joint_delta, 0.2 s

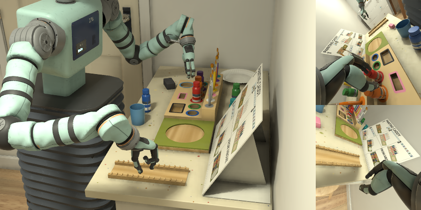R joints 16 56 -1 100 106 -88 -12, 453 -360 121, 0 0 -100, 63 77 0, 12, tips 13 22 104, 13 56 106, 5 36 62. L joints 8 32 17 122 110 -124 3, 371 305 134, 2 0 -100, -52 86 -1, 35, tips 13 -16 105, 18 -64 106, 3 -64 105. Torso joints 269. Base. Camera 844 -1239 780, -33 84 -44, 94 35 -3

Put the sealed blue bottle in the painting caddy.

R501500500500500500500499t500500500i500500500m500500500 L486519473530569481483503t500501500i500499500m500499500 B500500500
